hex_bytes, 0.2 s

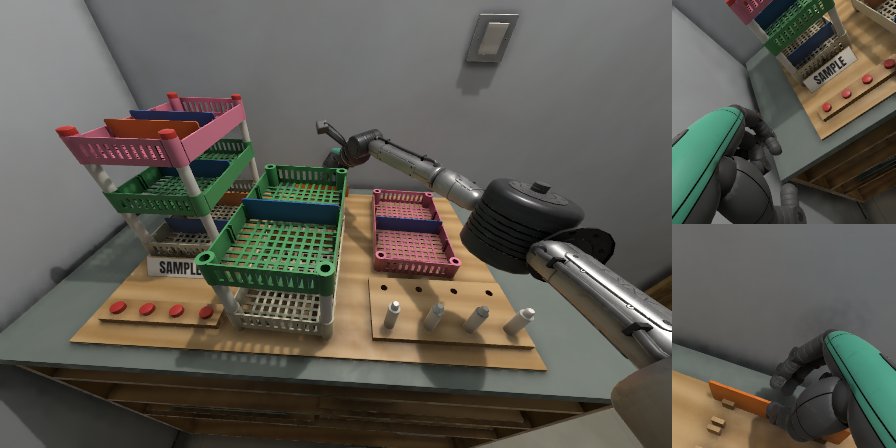R -35 340 625, -49 86 9, 5 -7 100, 13, tips 15 33 124, 23 61 126, 6 61 125, -10 40 66, -22 39 59. L -460 184 32, 0 100 0, -5 0 -100, 19, tips 17 -23 107, 17 -71 107, 7 -44 74, -10 -40 66, -21 -39 60. Base. Camera 1295, 1 64 76, 100 -1 0

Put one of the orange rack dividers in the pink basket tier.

7B47E7888800800800DCC800800800800800800800800800800800800800800800800800800800800800CD7800800800800800800800800800800800800800800800800800800
